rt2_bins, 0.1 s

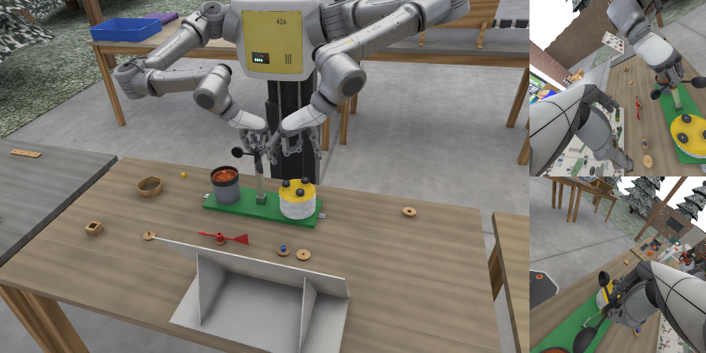R 495 61 227, -5 -1 -100, -27 96 0, 14, tips 16 33 134, 27 63 136, 7 64 136, -11 47 60. L 627 221 314, 0 0 -100, -39 92 0, 96, tips 10 5 134, 25 -107 136, 7 -107 135, -11 -44 71. Base. Camera 1404 446 847, -75 -30 -59, -33 94 -7

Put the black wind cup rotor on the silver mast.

0 128 128 128 128 128 128 218 128 127 129 128 128 128 128 128 128 128 128 128 131 127 114 129 127 127 62 128 126 128 128 129 128 128 131 128 128 128 128 128 128 128
